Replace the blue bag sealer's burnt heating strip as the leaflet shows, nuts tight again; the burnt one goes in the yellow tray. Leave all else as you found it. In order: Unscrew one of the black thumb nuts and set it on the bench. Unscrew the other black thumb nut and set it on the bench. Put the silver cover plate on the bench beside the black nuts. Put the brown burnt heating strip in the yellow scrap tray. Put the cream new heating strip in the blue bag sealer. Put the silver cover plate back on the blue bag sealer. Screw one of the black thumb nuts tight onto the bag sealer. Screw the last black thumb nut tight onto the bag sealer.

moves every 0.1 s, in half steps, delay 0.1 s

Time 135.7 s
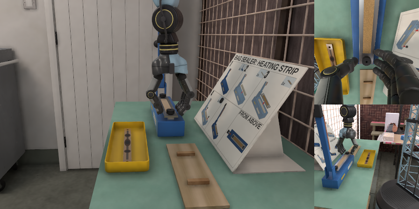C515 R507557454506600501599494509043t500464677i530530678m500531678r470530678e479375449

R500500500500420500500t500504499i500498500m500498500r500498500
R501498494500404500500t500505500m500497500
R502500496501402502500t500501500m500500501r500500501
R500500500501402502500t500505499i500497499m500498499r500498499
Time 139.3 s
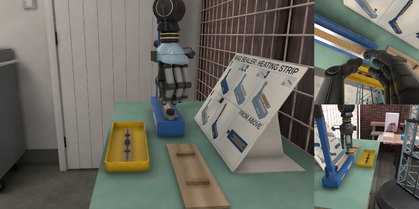C515 R505547455503600495549494413029t500476674i530517676m500528678r470518676e451376474

R419448505504500502500t500486501i500516501m500511500r500515501
R417450507505500504500t500486501i500514501m500512500r500514501e452436483
R419454505t500487500i500513500m500511500r500512500e452442483
R425458504502500503500t500492500m500507500e455448483
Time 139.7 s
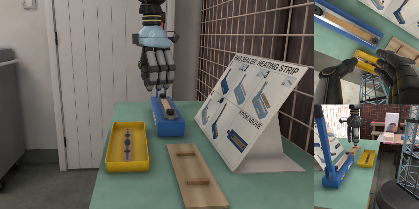C515 R488534456502600499549498413061t500459676i530539678m500543678r470539678e440357468

R444468504502500503500t500495500m500502500e466460486
R465480500m500499500
R484492501m500498500r500501500
hold
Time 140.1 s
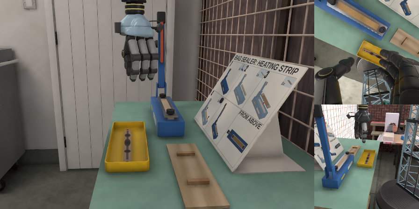C515 R478528457501600500549499413071t500453676i530546678m500547678r470545678e435351466

hold
hold
hold
R500500500
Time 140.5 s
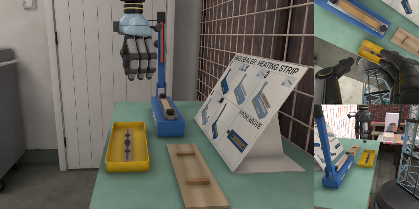C515 R477528457500600500549499413070t500453676i530546678m500546678r470545678e434351466

hold
hold
hold
hold
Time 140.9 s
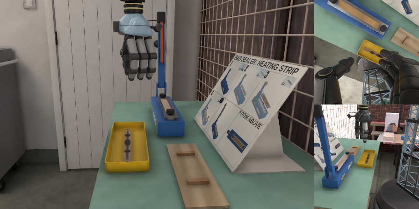C515 R477528457500600500549499413070t500452676i530546678m500546678r470545678e434351466

hold
hold
hold
hold
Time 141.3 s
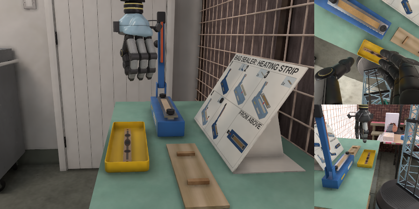C515 R477528457500600500549499413070t500452676i530546678m500546678r470545678e434351466

done
